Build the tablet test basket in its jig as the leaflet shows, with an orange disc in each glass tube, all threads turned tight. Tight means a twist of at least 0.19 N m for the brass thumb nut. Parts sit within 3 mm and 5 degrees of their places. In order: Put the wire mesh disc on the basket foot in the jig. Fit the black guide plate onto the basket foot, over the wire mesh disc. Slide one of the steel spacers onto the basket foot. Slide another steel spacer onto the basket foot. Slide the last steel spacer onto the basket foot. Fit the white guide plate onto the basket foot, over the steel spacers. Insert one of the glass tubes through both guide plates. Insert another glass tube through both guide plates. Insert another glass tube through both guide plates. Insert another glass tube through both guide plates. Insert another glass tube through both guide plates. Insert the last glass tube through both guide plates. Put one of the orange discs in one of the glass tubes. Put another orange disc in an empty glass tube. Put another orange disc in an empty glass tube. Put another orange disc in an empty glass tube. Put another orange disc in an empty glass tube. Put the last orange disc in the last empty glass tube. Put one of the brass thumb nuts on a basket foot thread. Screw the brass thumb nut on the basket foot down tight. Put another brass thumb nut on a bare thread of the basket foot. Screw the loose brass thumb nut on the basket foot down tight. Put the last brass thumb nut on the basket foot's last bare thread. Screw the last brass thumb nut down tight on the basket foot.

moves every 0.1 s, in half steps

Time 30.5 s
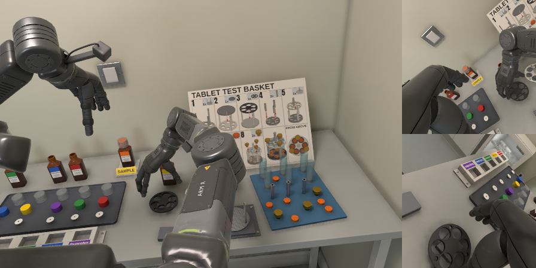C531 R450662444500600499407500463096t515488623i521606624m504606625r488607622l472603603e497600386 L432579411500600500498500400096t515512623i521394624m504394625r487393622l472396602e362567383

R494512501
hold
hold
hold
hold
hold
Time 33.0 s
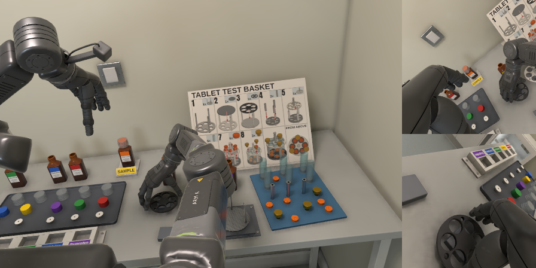C531 R450675444500600500408500461096t515488623i521606624m504606625r488607622l472603603e493609386 L432579411500600500498500400096t515512623i521394624m504394625r487393622l472396602e362567383

R498498496
R500498497
hold
hold
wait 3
Rt500507501i500494501m500497500r500497500l500497502
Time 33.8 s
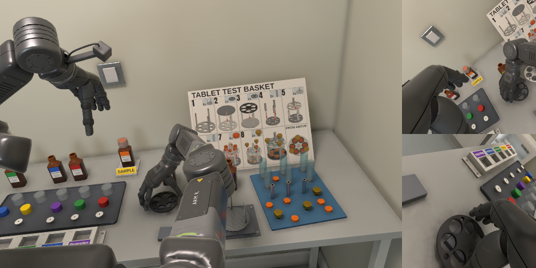C531 R450675444500600500408500461096t515488623i521606624m504606625r488607622l472603603e493609386 L432579411500600500498500400096t515512623i521394624m504394625r487393622l472396602e362567383

Rt500510501i500491501m500495500r500495500l500496502
Rt500508501m500495500l500496502
Rt500502500i500499500m500495500r500496500
Rt500501501m500495500r500496500
Rt500505501i500496501m500500501r500493500l500498501
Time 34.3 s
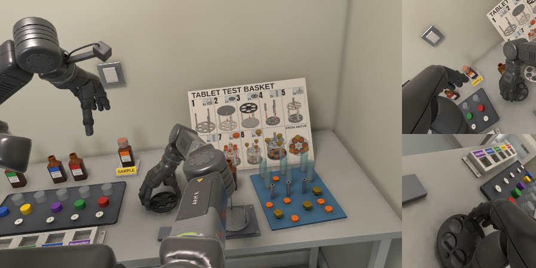C531 R450675444500600500408500461091t515493624i521600625m504599625r488599622l472598605e493609386 L432579411500600500498500400096t515512623i521394624m504394625r487393622l472396602e362567383

Rt500510501i500493501m500500501r500494500l500496502
Rt500515501i500491501m500499500
R500494497t501515502i500490502l500498501
R500476497
R504452495t501512502i499491502
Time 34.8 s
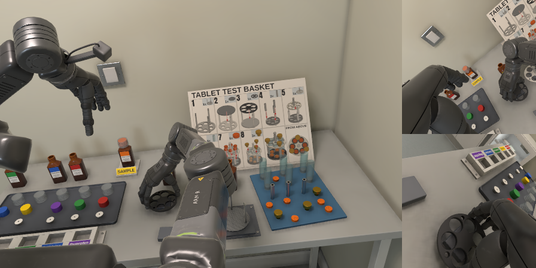C531 R450672444500600500408500461089t515497624i522600625m504600625r488594622l472595607e493608386 L432579411500600500498500400096t515512623i521394624m504394625r487393622l472396602e362567383

R517428490501504498500i499489501m500497500
R534416483501506498500
R553416474500510500500
R568428467499512502500
R581444462499514502500e598462460
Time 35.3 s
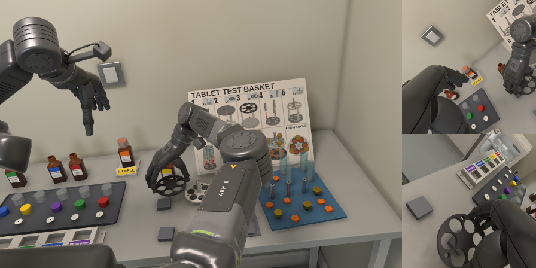C531 R462654439500600500405500469089t515496624i521600624m504599625r488594622l472595607e513597382 L432579411500600500498500400096t515512623i521394624m504394625r487393622l472396602e362567383

R588456460500516500500e597464451
R592468458500518500500e594476444
R593478456500518500500e589484438
R594488454499518502500
R596494456498518499500
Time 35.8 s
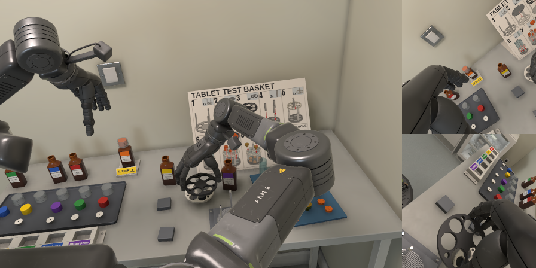C531 R486648428499600501401500484089t515496624i521599624m504599625r488594622l472595607e537591367 L433579411500600500498500400096t515512623i521394624m504394625r487393622l472396602e362567383

R592504458498516499500
R585512460500514500500e554504438
R567522469500512500500
R545526478498508499500
R519520487498504499500
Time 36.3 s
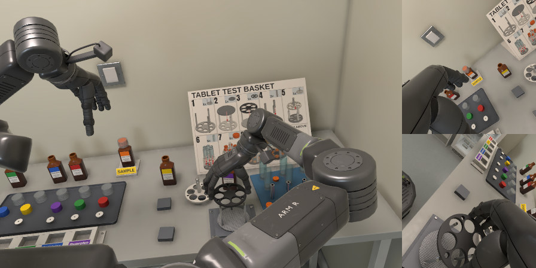C531 R504653420500600500400500494089t515496624i521599624m504599625r488594622l472595607e549593354 L433579411500600500498500400096t515512623i521394624m504394625r487393622l472396602e361567383

R505506496
R498498499
hold
hold
R498502499500502497500
R498510499
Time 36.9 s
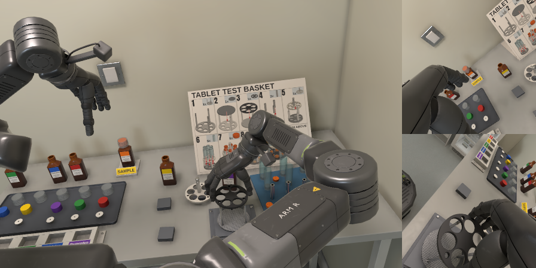C531 R504654420501600500400501495089t515496624i521599624m504599625r488594622l472595607e550593353 L433579411500600500498500400096t515512623i521394624m504394625r487393622l472396602e361567383

R498512499500502497500
R498512499
R498510499
R497510498
R497508498
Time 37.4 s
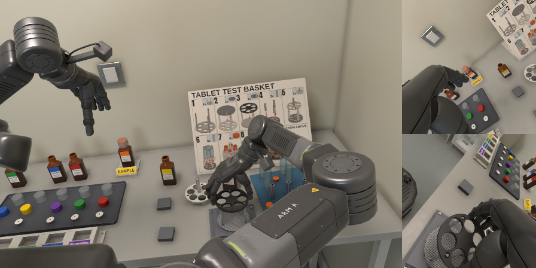C531 R504657421502600500400502496089t515496624i521599624m504599625r488594622l472595607e550594353 L433579411500600500498500400096t515512623i521394624m504394625r487393622l472396602e361567383

R497508498
R498506499
hold
hold
hold
R498504499
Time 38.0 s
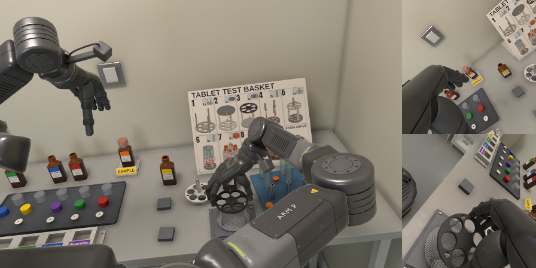C531 R504658421501600500400501496089t515496624i521599624m504599625r488594622l472595607e549595354 L433579411500600500498500400096t515512623i521394624m504394625r487393622l472396602e361567383

hold
R498506499
R497502498500498500500
R496498495500500500500
R496496495500504500500
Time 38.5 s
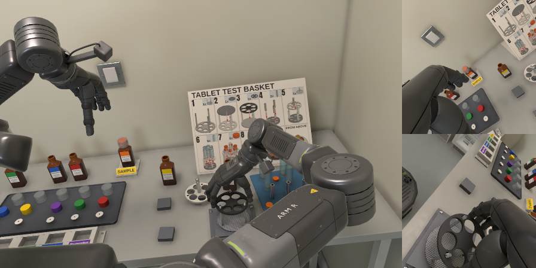C531 R504660421501600500400501496089t515496624i521599624m504599625r488594622l472595607e549596354 L433579411500600500498500400096t515512623i521394624m504394625r487393622l472396602e361567383

R500496497501500498500
R501496498501496498500
R501496498500498500500
R500498500500504500500
R498498499500502500500
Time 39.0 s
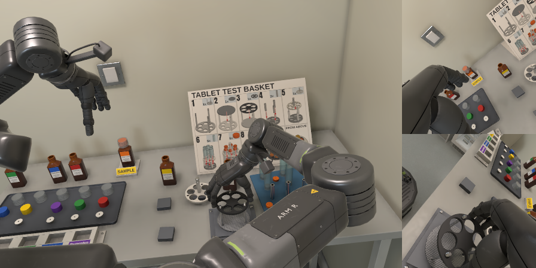C531 R505660421502600500400502497089t515496624i521599624m504599625r488594622l472595607e550596354 L433579411500600500498500400096t515512623i521394624m504394625r487393622l472396602e361567383

R496498499
hold
R497496498
R498496496
hold
hold
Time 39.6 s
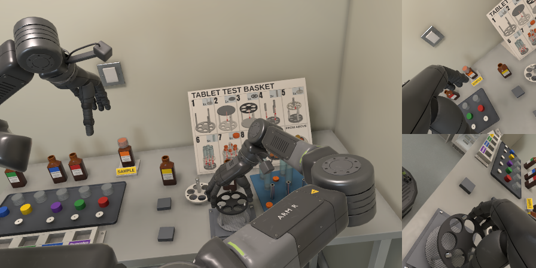C531 R504660421502600500400502496089t515496624i521599624m504599625r488594622l472595607e550596354 L433579411500600500498500400096t515512623i521394624m504394625r487393622l472396602e361567383

hold
R498516499
R498536499503500500500e499512502
R500548497e498512503
R498546496503500500500
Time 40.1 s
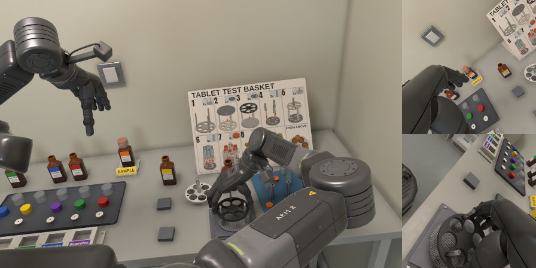C531 R504667421502600501400502496089t515496624i521599624m504599625r488594622l472595607e549597354 L433579411500600500498500400096t515512623i521394624m504394625r487393622l472396602e361567383

R497544498
R498540499503500500500
R498526499
hold
hold
